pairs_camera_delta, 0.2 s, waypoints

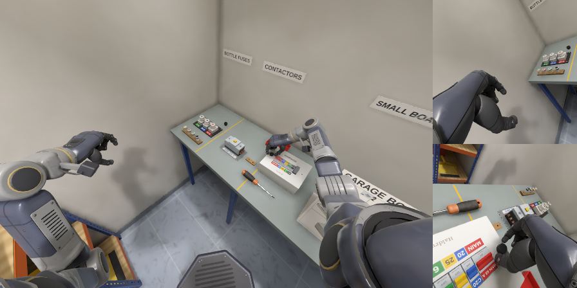R 303 51 798, -3 66 75, -97 -21 14, 13, tips 15 27 124, 15 67 126, 6 44 74, -10 40 66, -21 39 60. L -345 26 486, 0 33 94, 0 94 -33, 32, tips 15 -15 125, 15 -78 126, 7 -44 74, -10 -40 66, -22 -39 59. Base. Camera 724, 0 -67 -74

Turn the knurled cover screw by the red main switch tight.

R: position x=+0 y=+0 z=+0 grip=-7 thumb thumb_x=+0 thumb_y=+5 thumb_z=+0 index index_x=+0 index_y=-5 index_z=+0 middle middle_x=+0 middle_y=+0 middle_z=+0 little little_x=+0 little_y=+0 little_z=+0 | L: position x=+0 y=+0 z=+0 grip=-1 thumb thumb_x=+0 thumb_y=+0 thumb_z=+0 index index_x=+0 index_y=+0 index_z=+0 middle middle_x=+0 middle_y=+0 middle_z=+0 ring ring_x=+0 ring_y=+0 ring_z=+0 little little_x=+1 little_y=+0 little_z=+0 | base forward=+0 left=+0 turn_left=+0.0
